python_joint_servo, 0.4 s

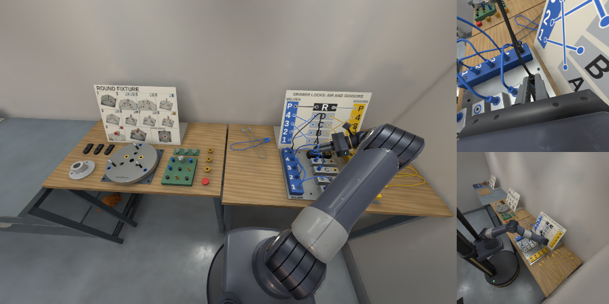R joints 43 67 47 43 100 -129, 541 -249 70, 14 79 -59, 98 -17 0, 12. Torso joints 503. Base. Camera 17 157 663, 63 4 -78, 6 -100 0
arm.servo_j([0.759, 1.172, 0.817, 0.750, 1.737, -2.260])
arm.gripper.move(0.012)
torso.move(0.503)
base.move(0.000, 0.000, 0.000)

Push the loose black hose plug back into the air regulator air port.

arm.servo_j([0.758, 1.199, 0.817, 0.741, 1.713, -2.277])
arm.gripper.move(0.000)
